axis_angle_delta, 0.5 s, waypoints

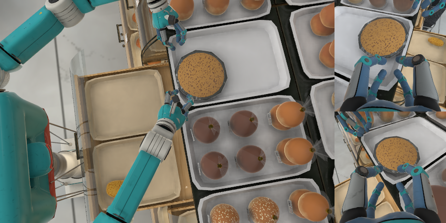R 610 109 463, 46 65 -60, 39 -76 -52, 44, tips 0 -29 123, 29 0 123, 0 29 122, -29 0 123. L 630 303 453, 29 -67 -68, -53 -71 47, 31, tips 0 24 121, 19 0 120, 0 -21 120, -20 0 120. Camera 530 -70 1310, 4 17 -98, 99 -17 1

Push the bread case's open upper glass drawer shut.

right position: -8.8 -3.4 2.7; rotation: -0.04 0.05 -1.00 6.4; gripper: 4.4; thumb: 0.0 0.0 0.0; index: 0.0 0.0 0.0; middle: 0.0 0.0 0.1; ring: 0.0 0.0 0.0
left position: -8.8 2.3 2.9; rotation: -0.04 0.01 1.00 4.9; gripper: 5.0; thumb: 0.0 0.8 0.2; index: 1.2 0.0 0.4; middle: 0.0 -1.1 0.3; ring: -1.2 0.0 0.3
